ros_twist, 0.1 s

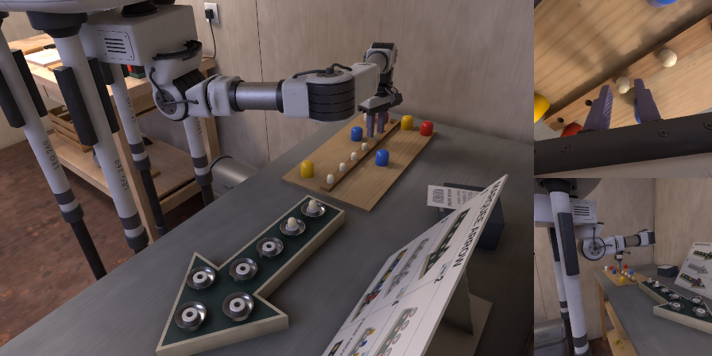R 617 379 51, 0 0 -100, -53 -85 0, 30. Base. Camera 831 -654 597, -42 72 -56, 89 46 -7

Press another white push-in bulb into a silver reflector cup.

twist: {linear: {x: -0.004, y: 0.000, z: -0.046}, angular: {x: 0.00, y: 0.00, z: 0.00}}
gripper: {position: 0.030}
cmd_vel: {linear: {x: 0.000, y: 0.000}, angular: {z: 0.00}}
